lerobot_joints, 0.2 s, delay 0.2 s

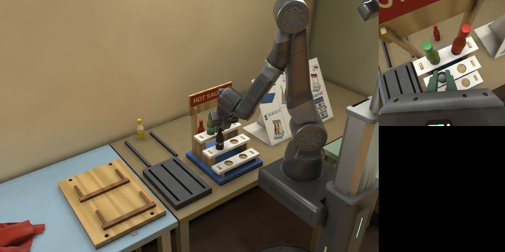R joints -51 21 131 -61 33 124, 368 161 1014, 47 -18 -86, -34 -94 1, 17. Torso joints 521. Base. Camera -660 986 1844, 71 -47 -53, -56 -83 -3
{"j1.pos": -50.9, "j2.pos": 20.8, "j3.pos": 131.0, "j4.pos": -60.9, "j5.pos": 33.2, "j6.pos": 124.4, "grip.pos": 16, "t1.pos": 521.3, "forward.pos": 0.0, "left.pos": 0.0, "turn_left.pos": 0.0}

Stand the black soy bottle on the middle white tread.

{"j1.pos": -50.5, "j2.pos": 21.8, "j3.pos": 131.5, "j4.pos": -63.3, "j5.pos": 32.2, "j6.pos": 126.8, "grip.pos": 0, "t1.pos": 521.3, "forward.pos": 0.0, "left.pos": 0.1, "turn_left.pos": 0.0}
